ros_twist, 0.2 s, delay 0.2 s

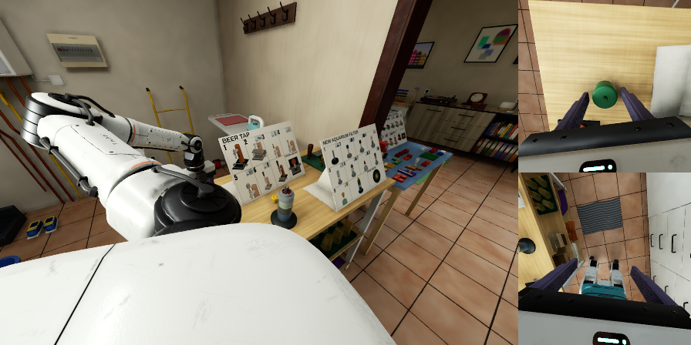R 370 41 374, 0 0 -100, 0 -100 0, 128. L -6 666 37, 0 -1 -100, 86 50 0, 76. Base. Head 77 32. Camera 91 87 523, 20 82 -54, 97 -23 0

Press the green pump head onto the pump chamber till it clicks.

right_twist: {linear: {x: 0.000, y: 0.000, z: 0.000}, angular: {x: 0.00, y: 0.00, z: 0.00}}
right_gripper: {position: 0.128}
left_twist: {linear: {x: 0.000, y: 0.000, z: -0.003}, angular: {x: 0.00, y: 0.00, z: 0.00}}
left_gripper: {position: 0.036}
cmd_vel: {linear: {x: 0.000, y: 0.000}, angular: {z: 0.00}}
head: {pan: 0.00, tilt: 0.00}
